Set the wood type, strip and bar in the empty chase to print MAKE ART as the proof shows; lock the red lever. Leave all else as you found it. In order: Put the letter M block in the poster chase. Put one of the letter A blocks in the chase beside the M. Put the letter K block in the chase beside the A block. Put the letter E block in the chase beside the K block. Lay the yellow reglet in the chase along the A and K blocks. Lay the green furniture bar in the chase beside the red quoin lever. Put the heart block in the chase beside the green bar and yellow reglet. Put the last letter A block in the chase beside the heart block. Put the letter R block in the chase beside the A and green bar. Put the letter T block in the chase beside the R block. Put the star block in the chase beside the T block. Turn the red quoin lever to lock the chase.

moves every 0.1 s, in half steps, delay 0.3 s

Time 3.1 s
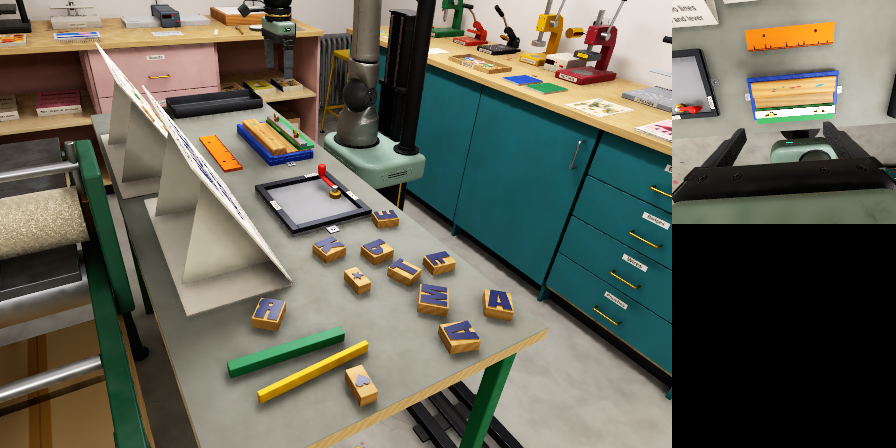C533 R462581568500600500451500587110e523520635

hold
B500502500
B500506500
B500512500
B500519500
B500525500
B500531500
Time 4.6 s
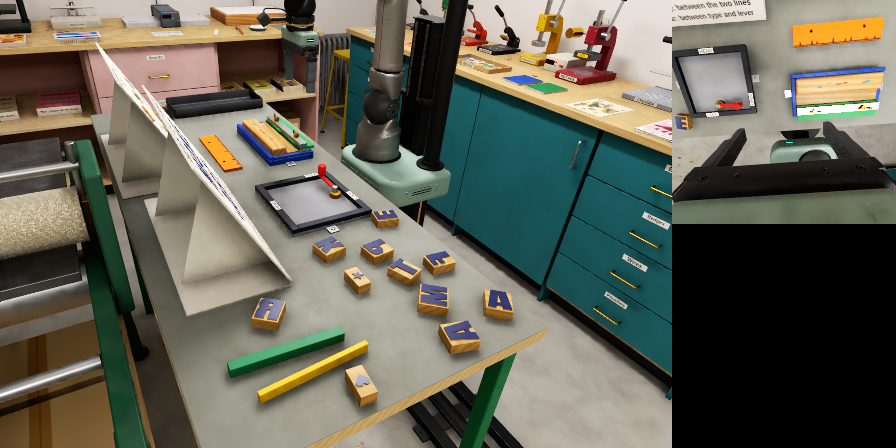C533 R481581534500600500451500587110e542520601

B500567500
B501569500
B501570500
B500571500
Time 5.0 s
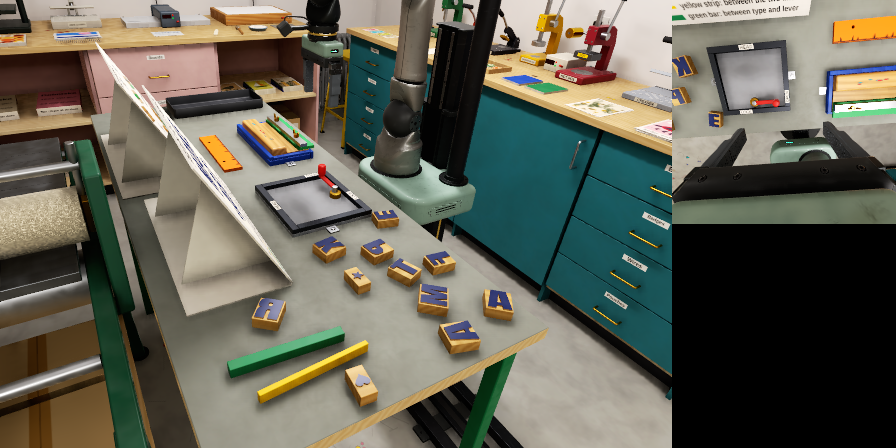C533 R493581512500600500451500587110e552520583

B500571500
B501571500
B501570500
B500568500
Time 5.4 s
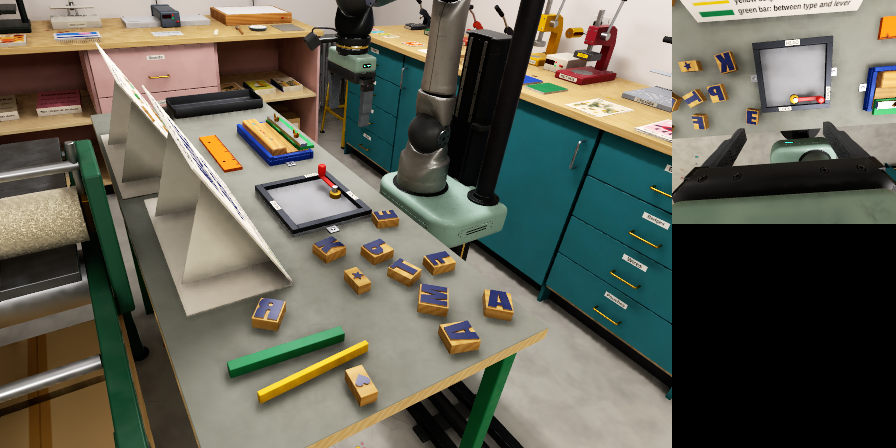C533 R511581481500600500451500587110e571520548

B500566500
B501564499
B501561499
B500557500
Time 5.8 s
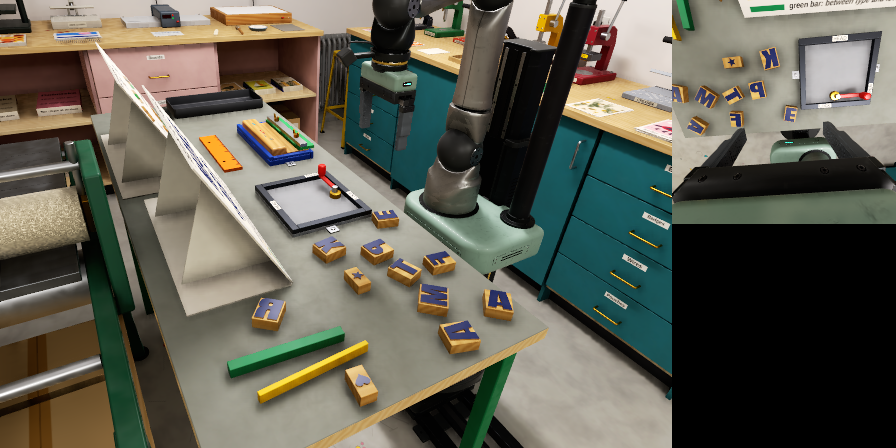C533 R525581454500600500451500587110e586520521

B500553501
B500550500
B500545500
B500540500
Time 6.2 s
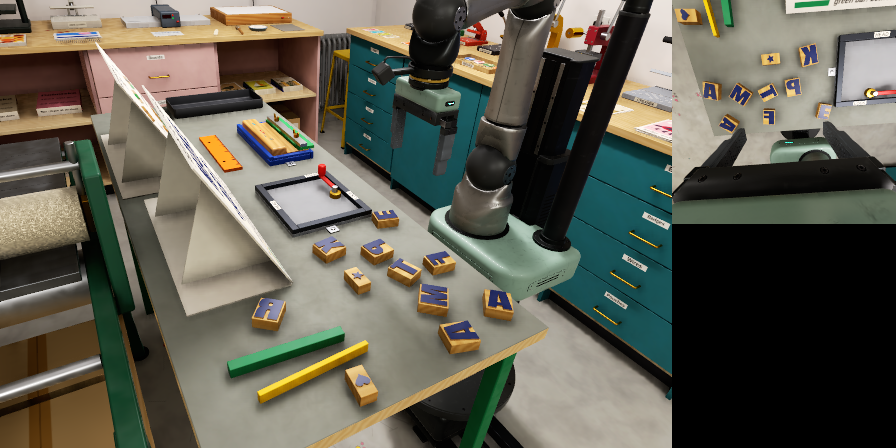C533 R538581431500600500451500587110e599520499

B501534500
B501529500
B500523500
B500517500
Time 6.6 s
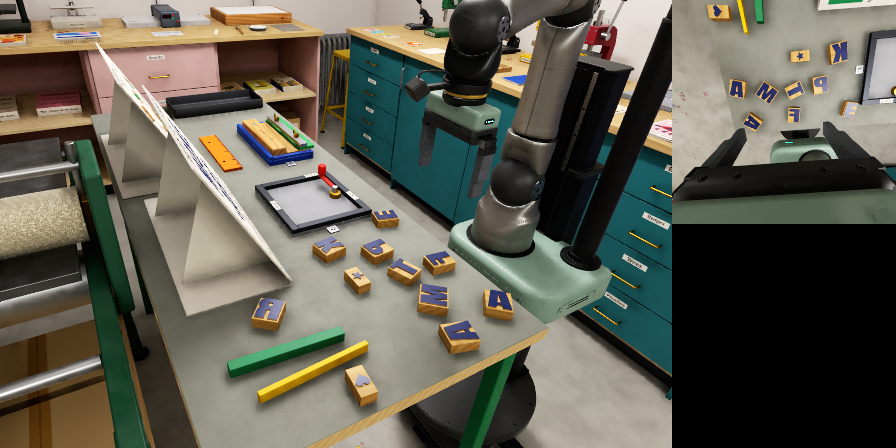C533 R547581415500600500451500587110e608520483

B500511500
hold
hold
hold
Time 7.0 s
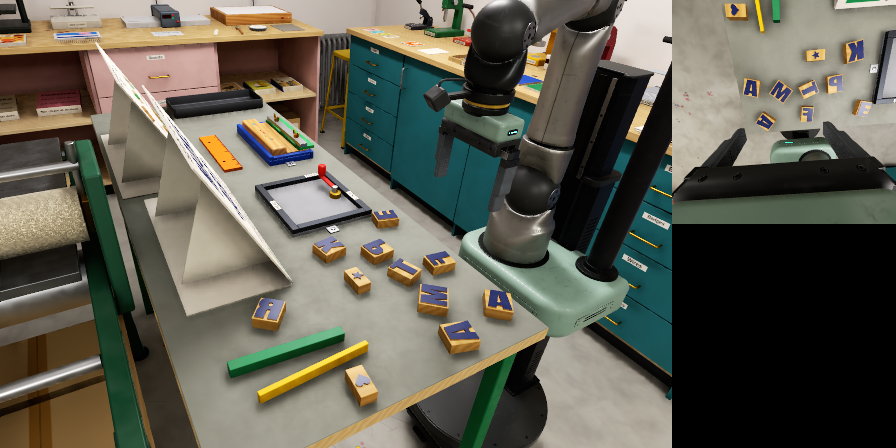C533 R551581408500600500451500587110e612520475

hold
hold
R492506496500506500500
R486518490500512500470
R483542487500526500500
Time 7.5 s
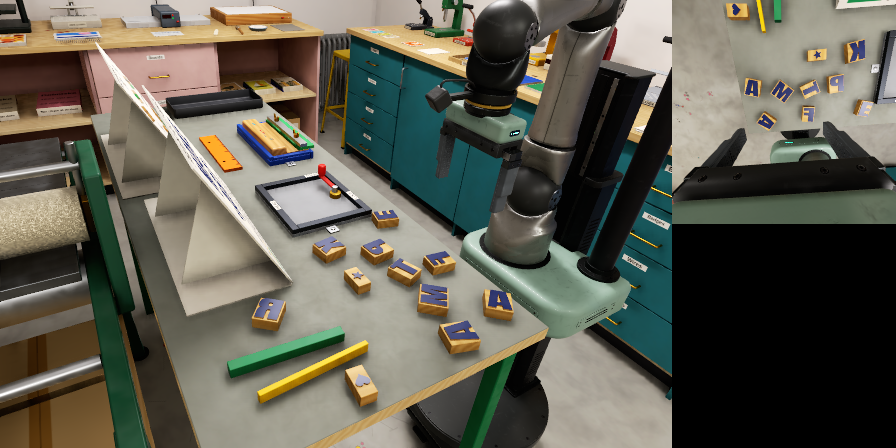C533 R551581408500600500451500587110e612520475

R484564488500542500471
R486582490500556500500
R489592493500564500500
R492598494500564500500
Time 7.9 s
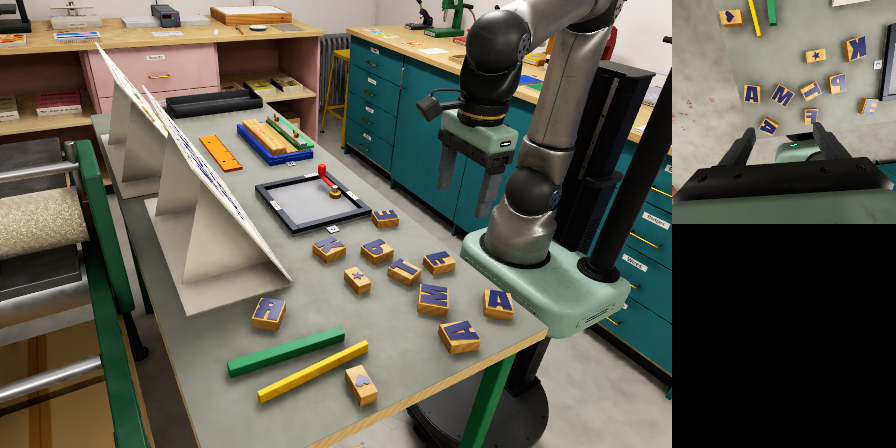C533 R548588406500600500465500594067e608520472

R494602496500556500500
R497594497498534501500
R498580501
R500556500
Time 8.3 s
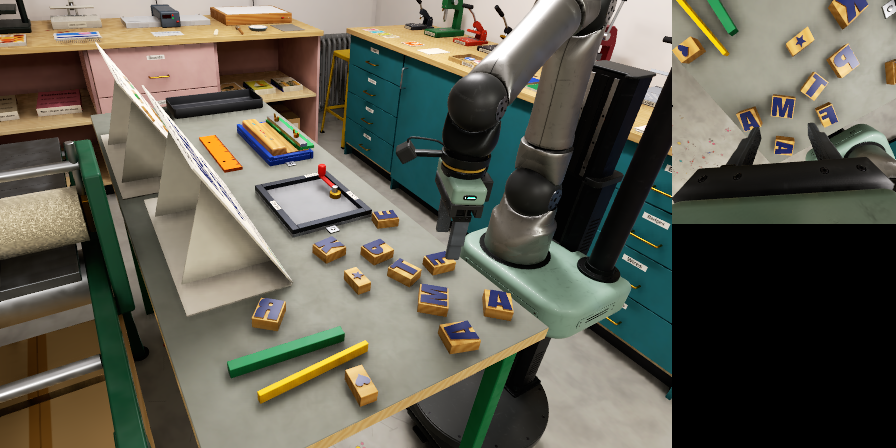C533 R546606405500600500506500600066e603520469

R500534500
R500516500
R500506500
R500502500
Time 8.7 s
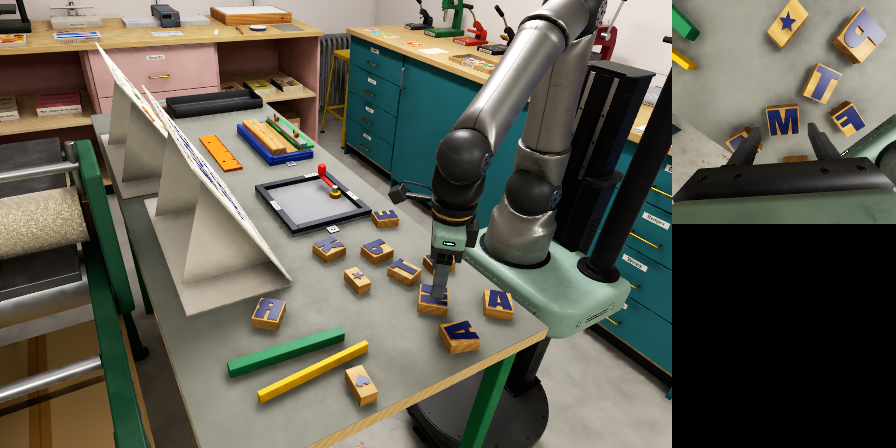C533 R545624404500600500521500598066e597522464

hold
hold
hold
hold
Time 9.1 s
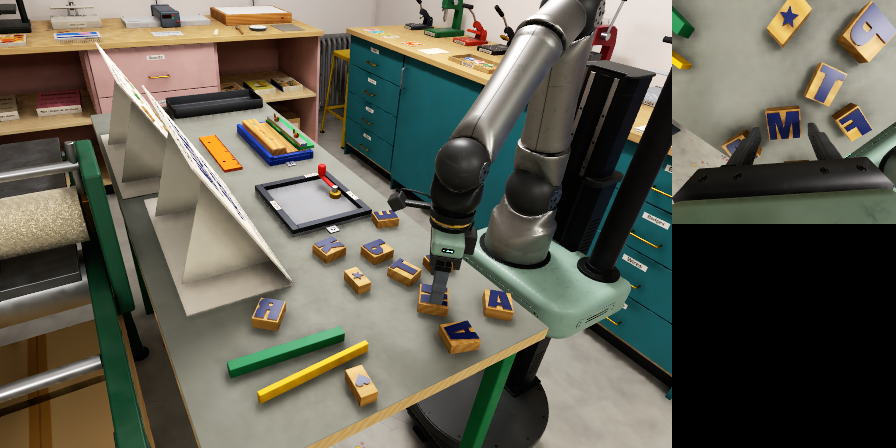C533 R545626404500600500521500598066e596522463

R500510500
R500520500
R500522500503500501500
R500520500
R500514500500500500500
hold
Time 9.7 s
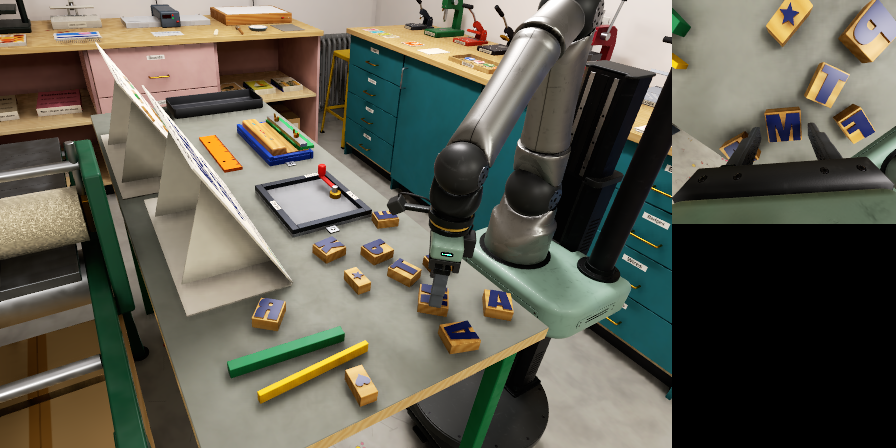C533 R545629404500600500521500598066e595522462

R501502502
R500502500500500500478
R500500500
hold
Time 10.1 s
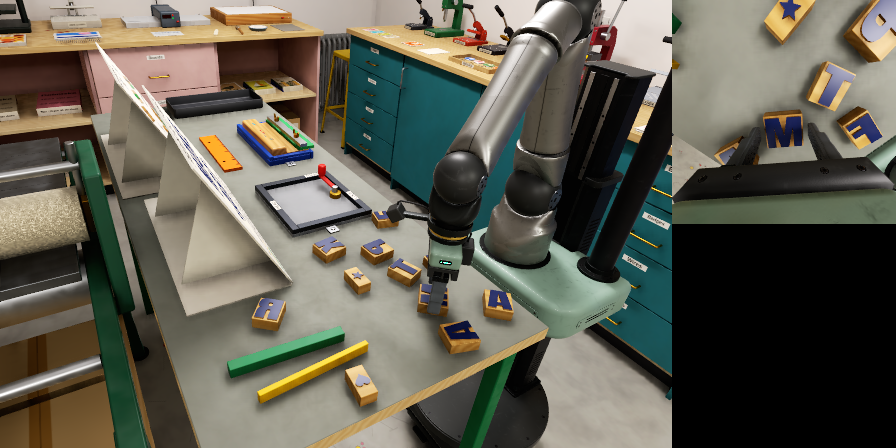C533 R545632404500600500521500598066e594523461

hold
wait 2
R500486500
R499470503
R488450514500498500500
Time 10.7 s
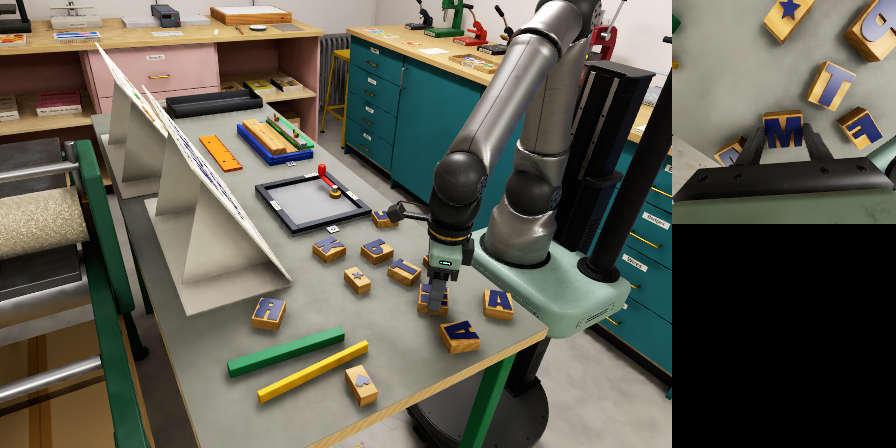C533 R545632404500600500521500598053e594523461

R472436530500494500500
R453440555500490500500
R436456575500486500500
R427476586500482500500
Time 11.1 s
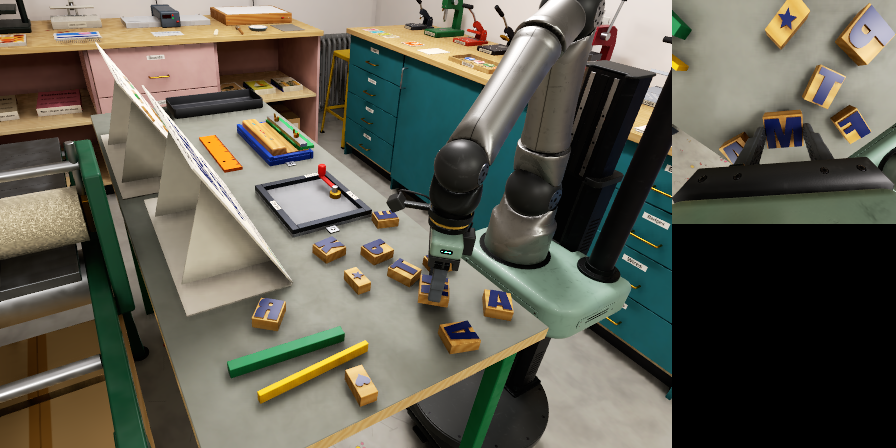C533 R543623407500600500519500598053e598521466

R424492590500480500500
R424500590502480499500
R424500590502478499500
R424500590500476500500
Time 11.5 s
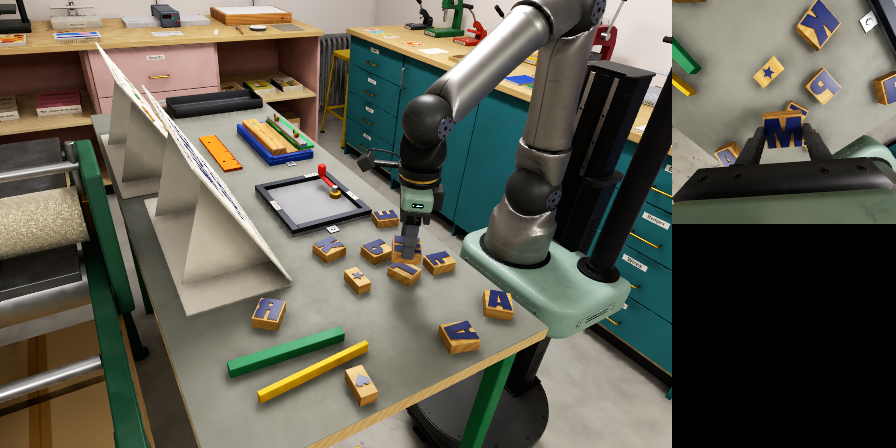C533 R529615424500600500507500600053e598521470

R424500590501476502500
R424500590501476502500
R424500590500476500500
R424500590500478500500
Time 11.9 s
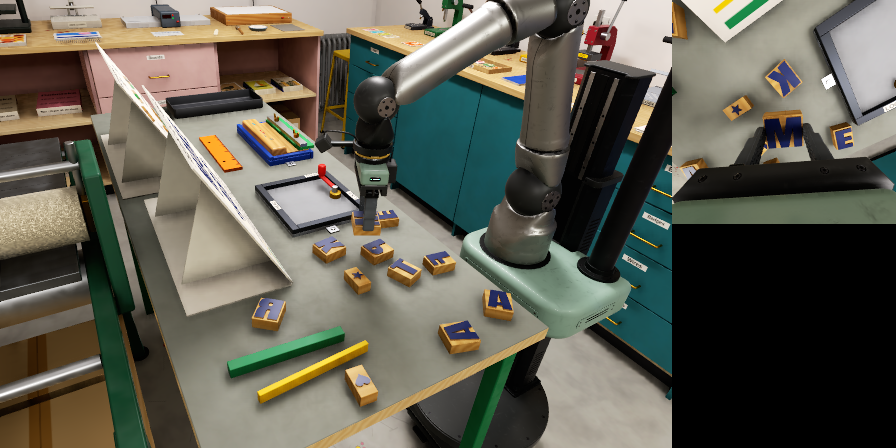C533 R512615444501600500490500599053e590522470

R424500590501478502500
R424500590501478502500
R424500590500478500500
R424500590500480500500
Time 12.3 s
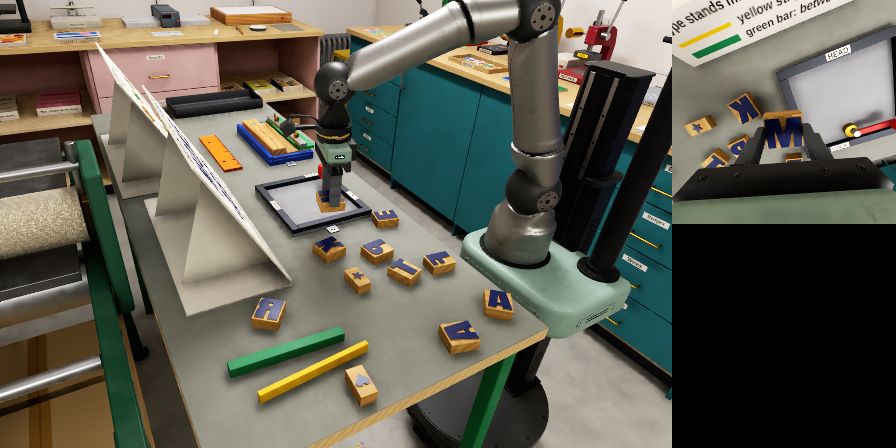C533 R495615464500600500472501596053e577526472

R426502589503482501500
R435514578501486502500
R448524561501490502500
R469528535
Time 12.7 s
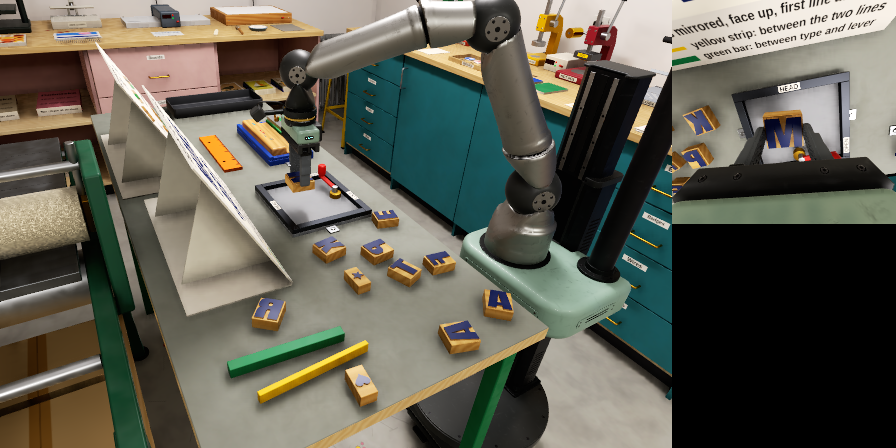C533 R480615482501600499459501591053e566531476

R489526510500498500500
R498518501
hold
R502502499
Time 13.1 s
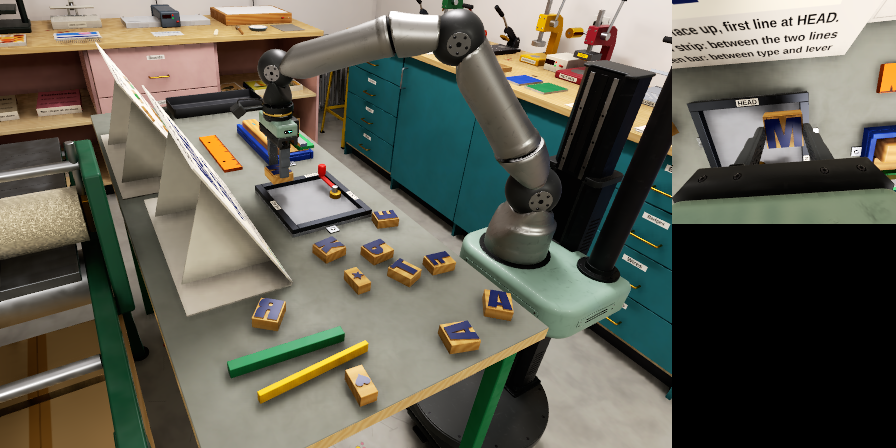C533 R468619495500600500452500587053e555539481

hold
hold
R500500500
hold
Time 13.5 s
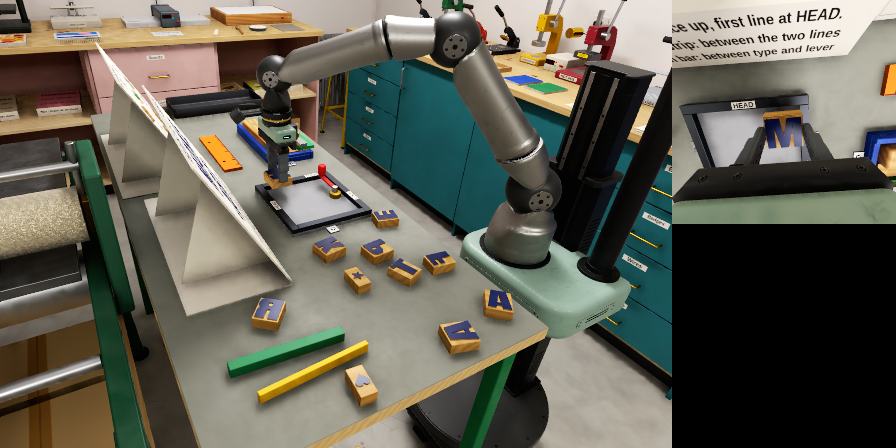C533 R468622495500600500451500587053e554539481

hold
R499510498501500502500
R501520497
R502522499
R500524500
R496522501
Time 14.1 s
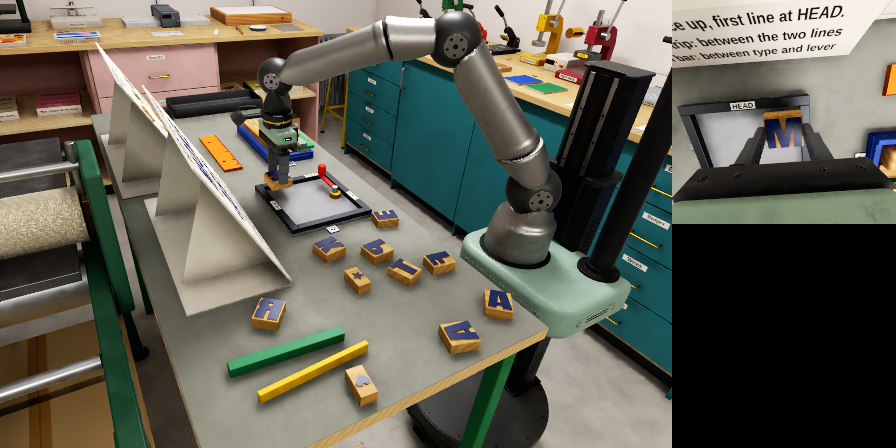C533 R468624495499600500451500587053e554539481

R492516502
R494510502
R497508499
hold
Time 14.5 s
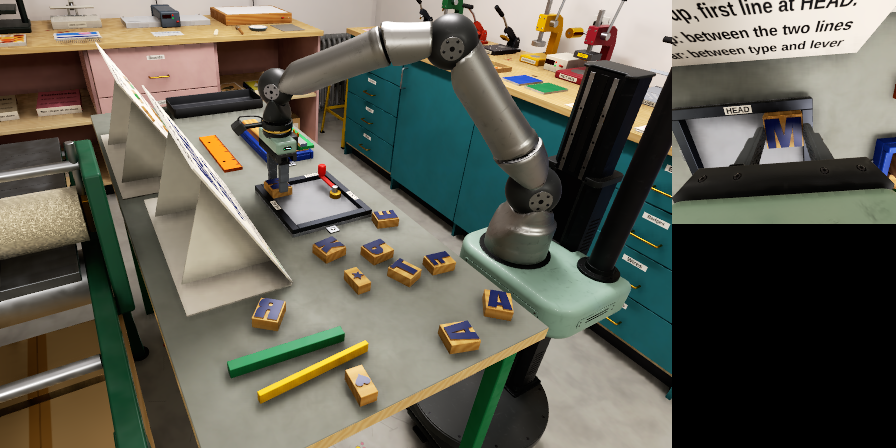C533 R467629495500600500451500587053e552541481

hold
hold
R497502499500500500510
R497502499500500500507
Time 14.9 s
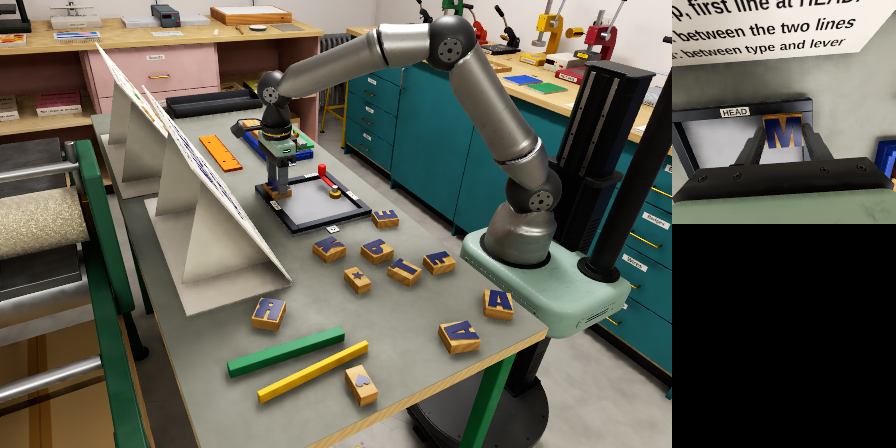C533 R467630495500600500451500587053e552541481

hold
R500498500
R500490500
R500478500
R511464488500496500500
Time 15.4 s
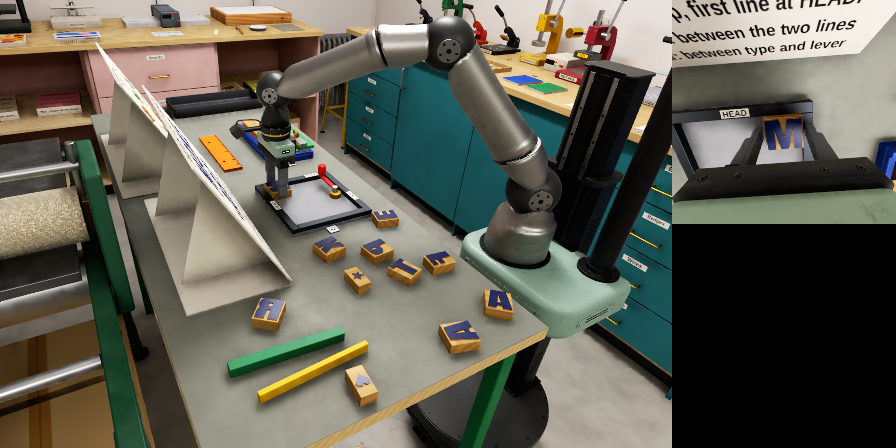C533 R467630495500600500451500587060e551541481

R527452466500492500500
R546454439500486500500
R562476417500478500500
R571492406500472500500
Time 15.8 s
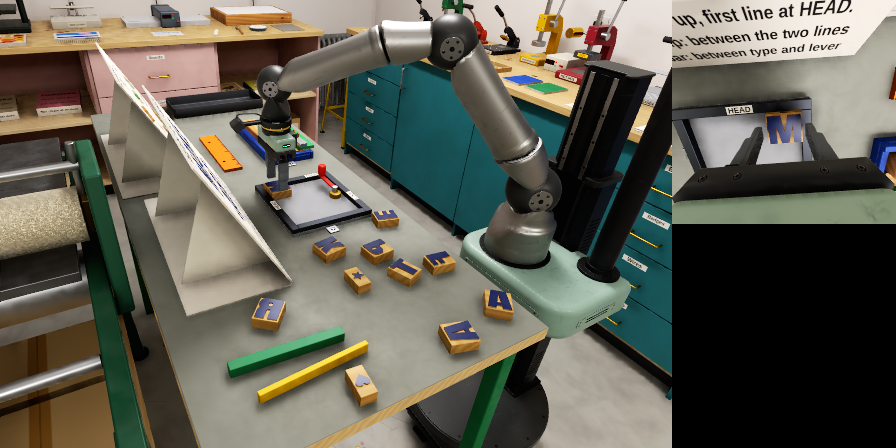C533 R469624493500600500450500586060e556538480

R574498403500470500500
R573500401500468500503
R573500401499466498500
R574500403499466498500
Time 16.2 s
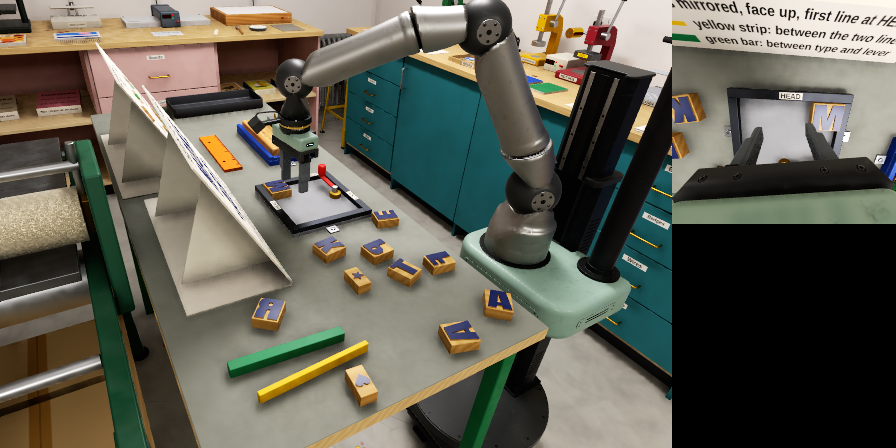C533 R483619475499600500435499576060e570529474

R572500403500464500500
R574500403500462500500
R574500403499462498500
R572500403499464498500
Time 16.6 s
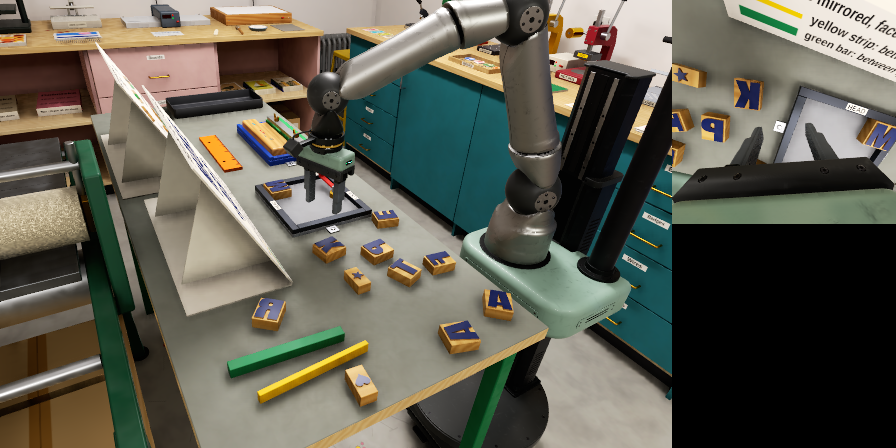C533 R497619455499600500419499559060e579525472

R571500401499464498500
R573500401500462500500
R574500403500464500500
R573500405499466498500
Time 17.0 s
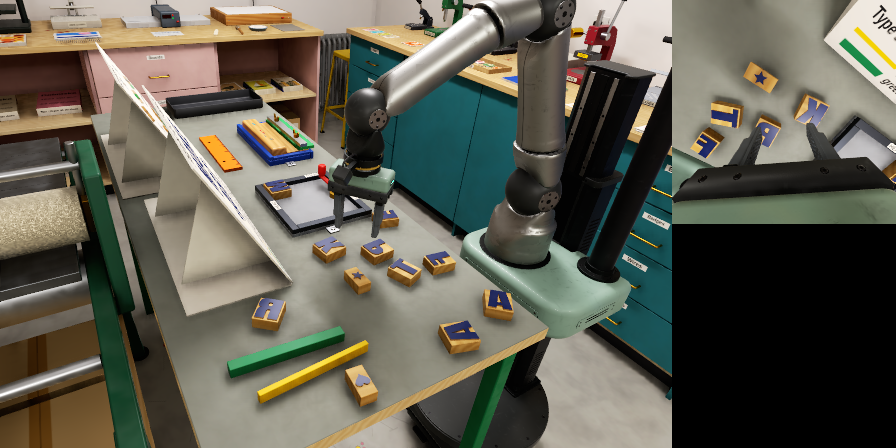C533 R516619431499600500405499530063e590523468

R572500403499466498500
R572500403500468500500
R574500403500472500500
R567508409499476498500
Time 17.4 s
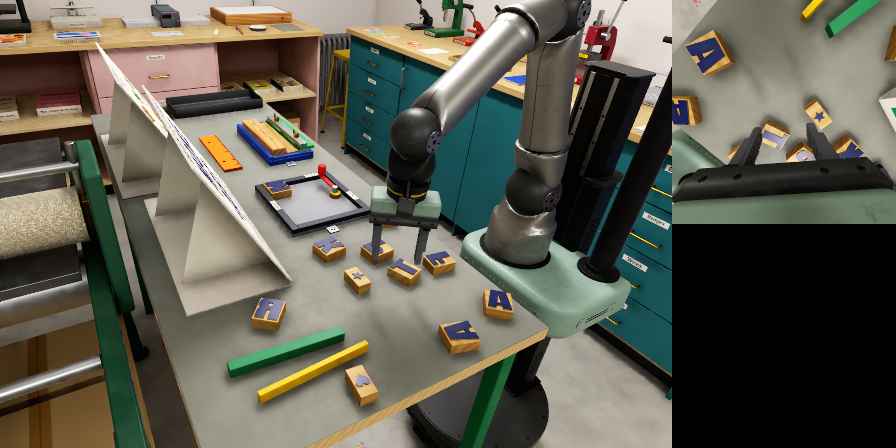C533 R532619409500600500400500503063e592522464

R558520420499480498500
R541528445498486501500
R519530475498494501500
R504524494
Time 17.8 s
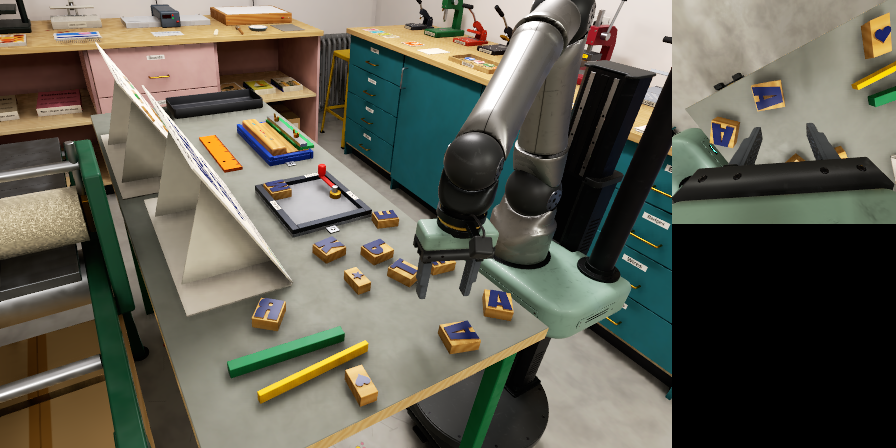C533 R548621388500600501402500482063e590524457

R499512498
R500504500
hold
hold
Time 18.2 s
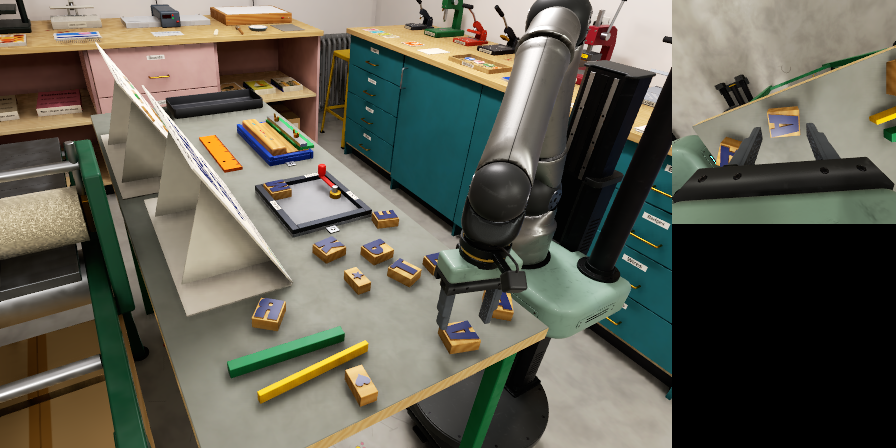C533 R552626383500600500403500477063e588525454

hold
R500510500
R500520500
R500522500
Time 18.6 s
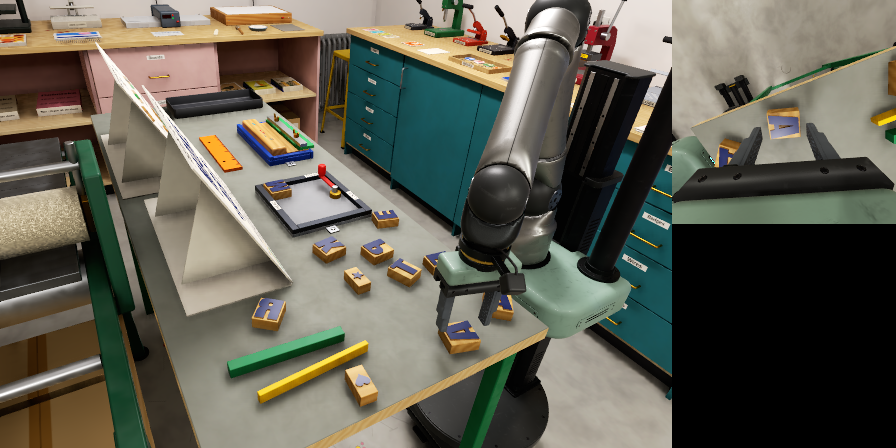C533 R552626383500600500403500477063e588526454

R500520500
R498514501
hold
hold
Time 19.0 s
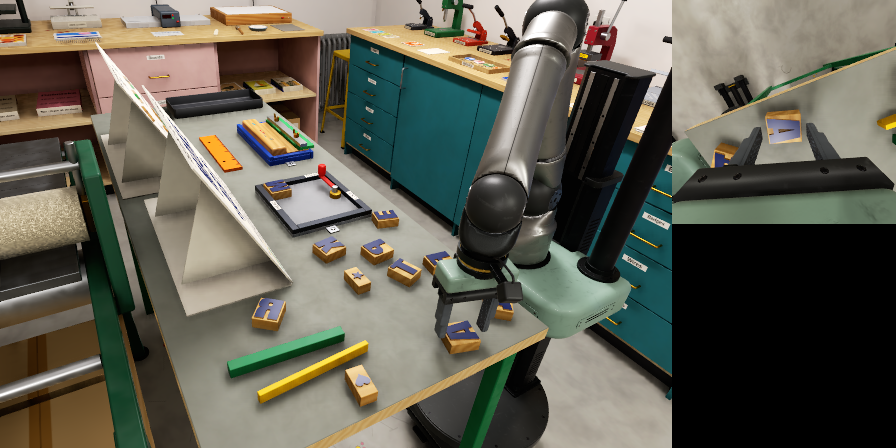C533 R552630383500600500403500477063e587526453

R500500500500498500478
hold
hold
hold
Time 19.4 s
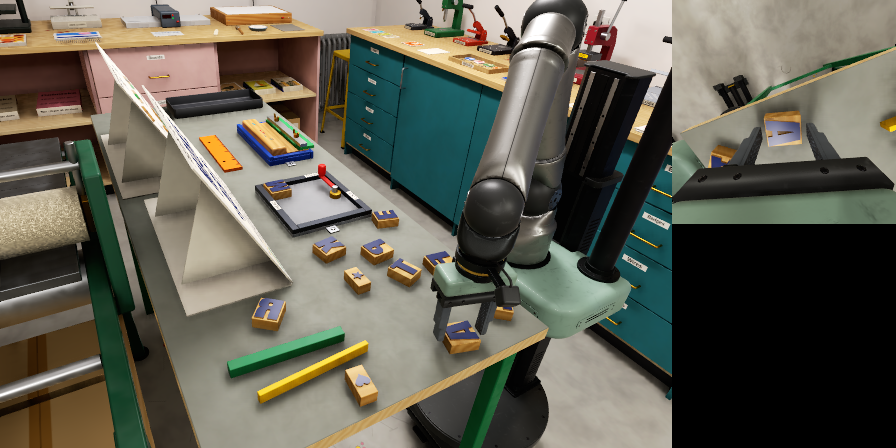C533 R552632383500600500403500477050e586527453

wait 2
R500486500
R499468503
R487446519
R470432539500498500500
R449440565500496500500
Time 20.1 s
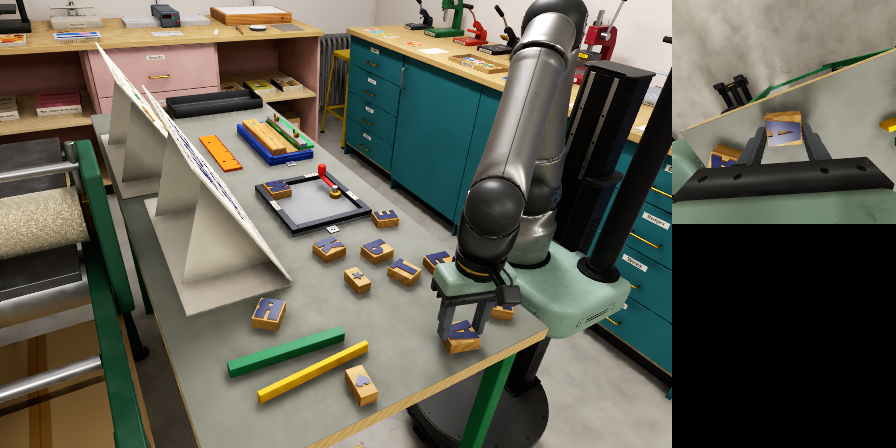C533 R552631383500600500403500477049e587526453

R435460584500494500500
R426480595502494499500
R425494600502494499500
R425500600500492500500
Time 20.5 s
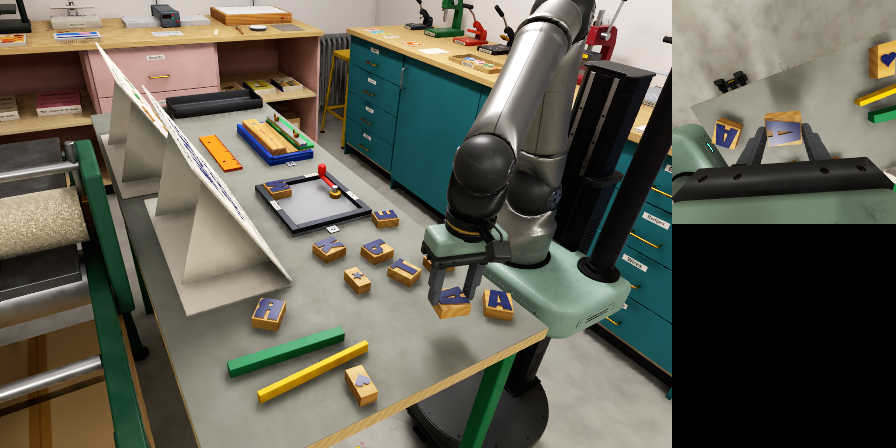C533 R543617394500600500403500474049e593523463

R425500600500492500500
R424500598501492502500
R424500598501490502500
R426500597500490500500
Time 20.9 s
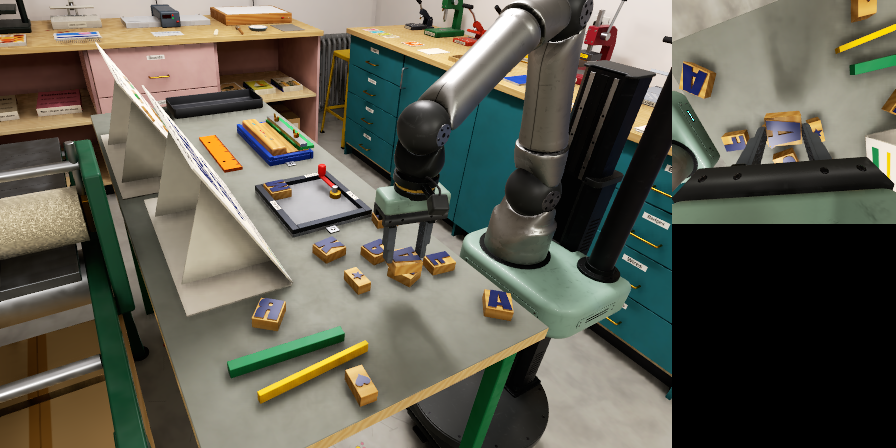C533 R527615416500600500405500469049e592522468

R424500598502492499500
R425498600503492501500
R425500600501492502500
R424500598500492500500
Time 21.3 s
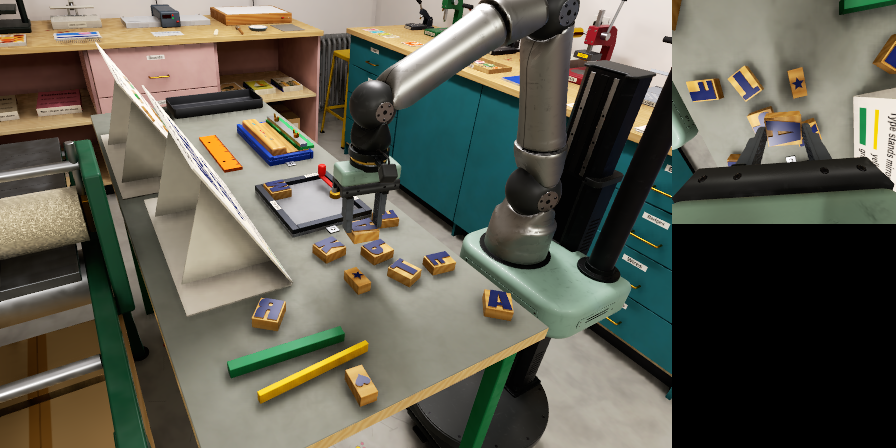C533 R510615438500600500407500462049e586523471

R424500598500492500500
R424500598500492500500
R426502597501494502500
R433512587501494502500
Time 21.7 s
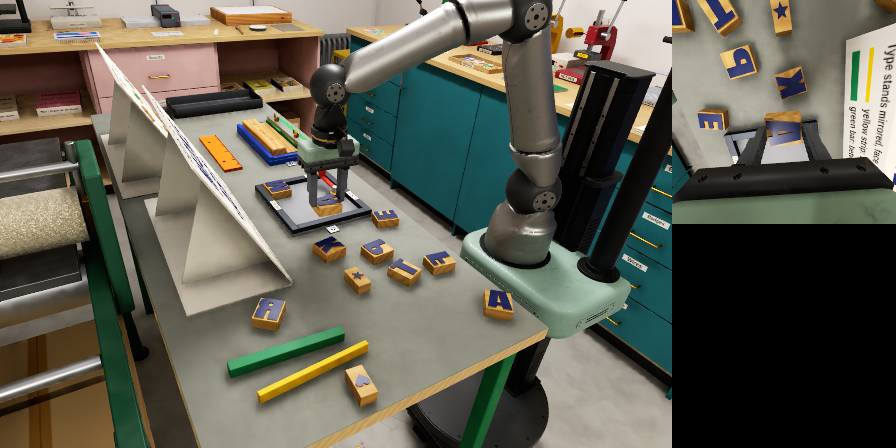C533 R495615458500600500410500457049e578526474

R445520572
R467528542500498500500
R488530516
R498520501
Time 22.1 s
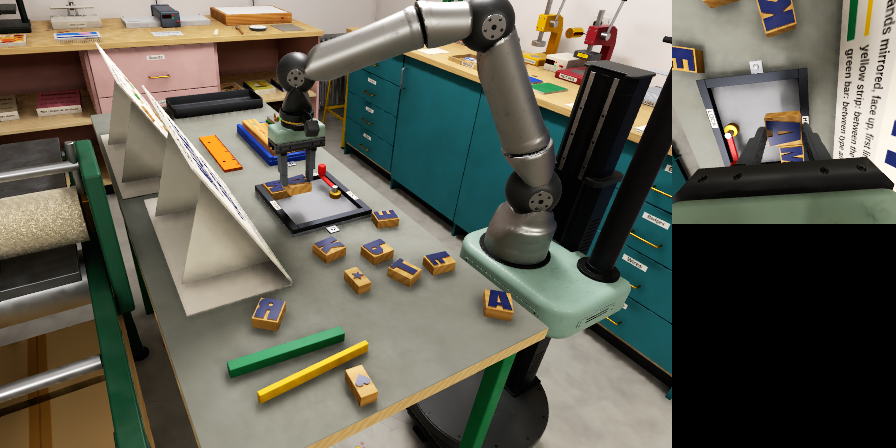C533 R477617481500600500412500452049e562533481

hold
R502502499
hold
hold
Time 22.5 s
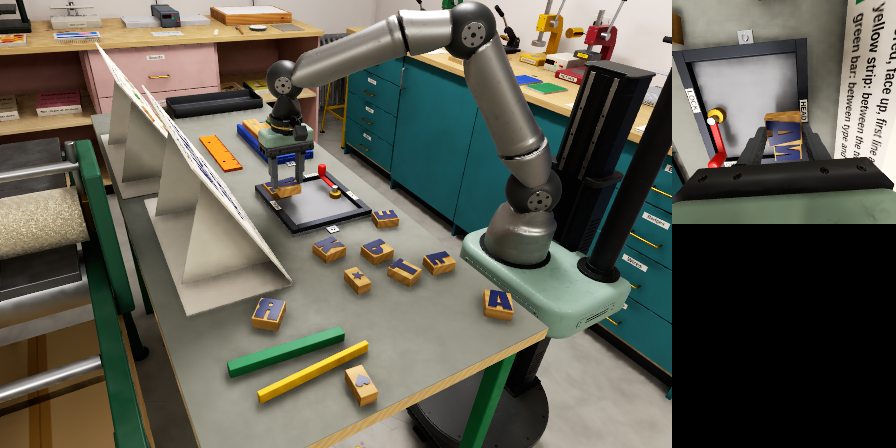C533 R474622484500600500413500451049e560535482

hold
R500508500
R500518500501500502500
R500524500
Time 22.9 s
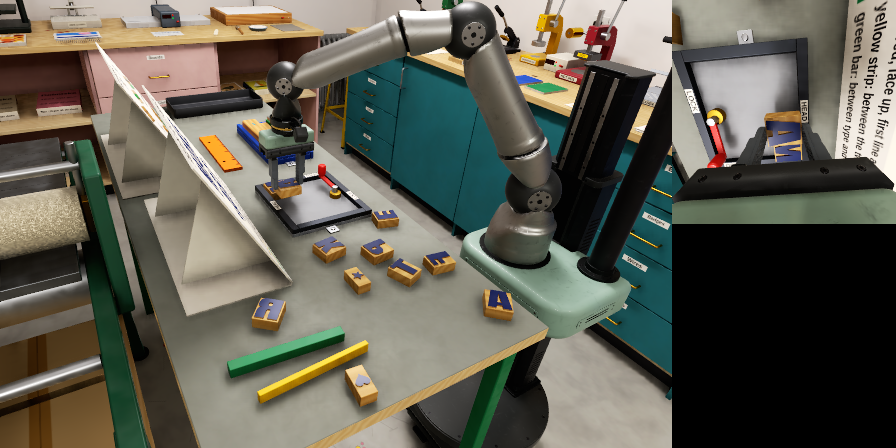C533 R474622484500600500413500451049e560535482

R500524500
R496522501
R492516502
R494512502
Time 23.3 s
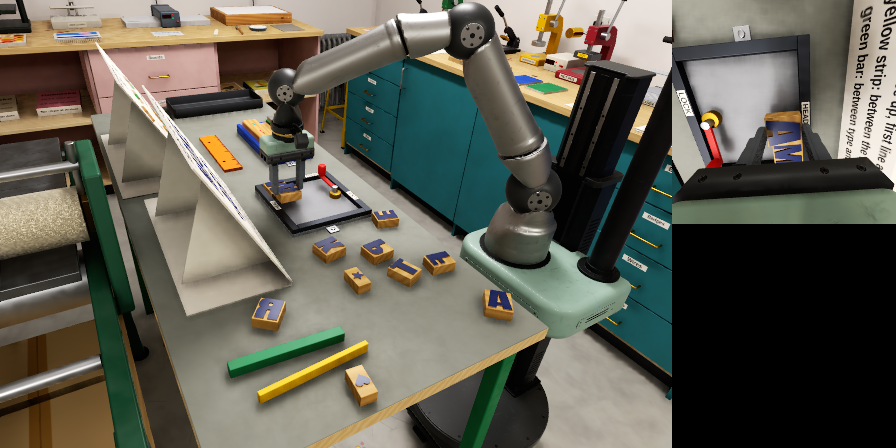C533 R474627484499600500413499451049e559536482

R498508501
hold
hold
hold
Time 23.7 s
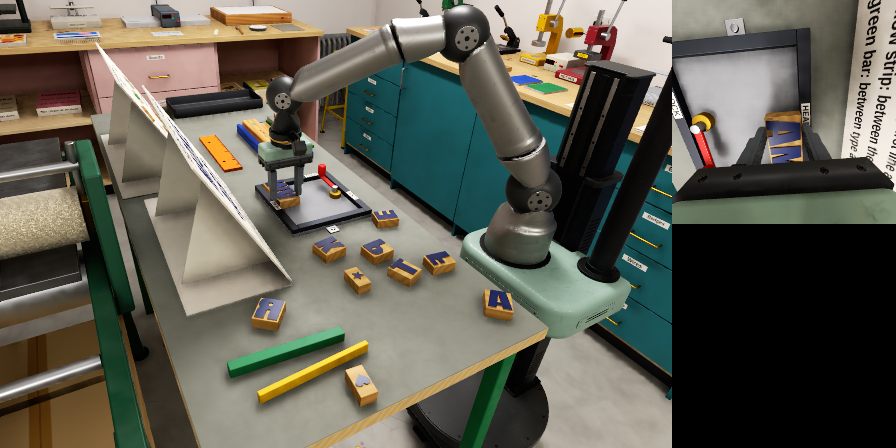C533 R473630485500600500413500451049e557537482

R498500501500500500510
R498500501500500500507
hold
hold
R500494500
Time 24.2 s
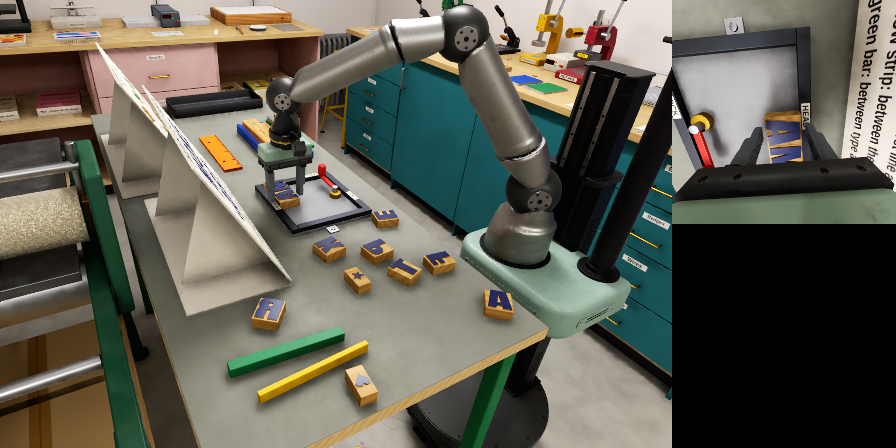C533 R473630485500600500413500451058e557537482

R500482500
R507468489
R517454469500498500500
R532456443500494500505
